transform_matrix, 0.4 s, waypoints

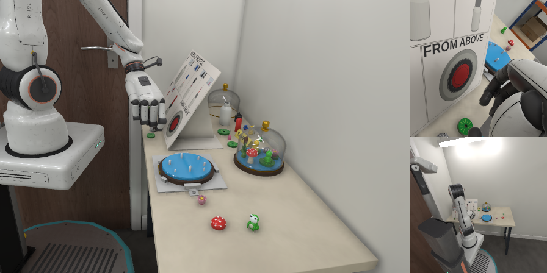R 346 182 817, 1 -1 -100, 61 -79 1, 25, tips 23 34 155, 23 99 156, 9 61 105, -14 57 94, -31 55 85. Base. Camera 520 -749 1233, 2 91 -42, 100 3 9
matrix: 0.795 0.607 0.012 0.346 0.607 -0.795 -0.007 0.182 0.005 0.013 -1.000 0.817; gripper: 0.025; thumb: 0.023 0.034 0.155; index: 0.023 0.099 0.156; middle: 0.009 0.061 0.105; ring: -0.014 0.057 0.094; little: -0.031 0.055 0.085
base: 0.000 0.000 0.000

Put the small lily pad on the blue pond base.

matrix: 0.734 0.679 0.011 0.341 0.679 -0.734 0.003 0.190 0.010 0.005 -1.000 0.805; thumb: 0.024 0.034 0.155; ring: -0.014 0.057 0.095; little: -0.030 0.055 0.085
